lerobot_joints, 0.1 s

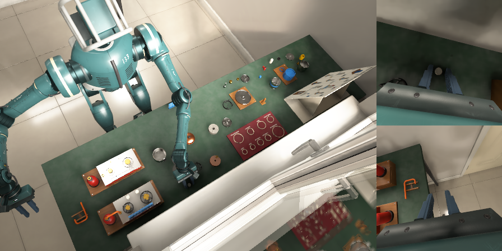R joints -5 72 20 90 -105 68 -5, 470 -579 133, 58 -1 -82, -2 -100 -1, 29. L joints 66 5 -63 46 -144 64 41, 702 80 23, 53 0 -84, 0 -100 0, 30. Torso joints 316. Base. Camera 826 -143 1299, -29 28 -92, 52 85 9
{"right_j1.pos": -5.5, "right_j2.pos": 72.3, "right_j3.pos": 19.5, "right_j4.pos": 89.6, "right_j5.pos": -104.7, "right_j6.pos": 67.9, "right_j7.pos": -5.2, "right_grip.pos": 26, "left_j1.pos": 65.9, "left_j2.pos": 5.3, "left_j3.pos": -63.4, "left_j4.pos": 46.4, "left_j5.pos": -144.0, "left_j6.pos": 63.8, "left_j7.pos": 40.5, "left_grip.pos": 28, "t1.pos": 316.0, "forward.pos": 0.0, "left.pos": 0.0, "turn_left.pos": 0.0}

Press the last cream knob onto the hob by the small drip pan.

{"right_j1.pos": -5.5, "right_j2.pos": 72.3, "right_j3.pos": 19.6, "right_j4.pos": 89.7, "right_j5.pos": -104.7, "right_j6.pos": 67.9, "right_j7.pos": -5.2, "right_grip.pos": 26, "left_j1.pos": 66.0, "left_j2.pos": 4.3, "left_j3.pos": -63.4, "left_j4.pos": 43.7, "left_j5.pos": -143.8, "left_j6.pos": 62.1, "left_j7.pos": 39.6, "left_grip.pos": 28, "t1.pos": 316.0, "forward.pos": 0.0, "left.pos": 0.2, "turn_left.pos": 0.0}
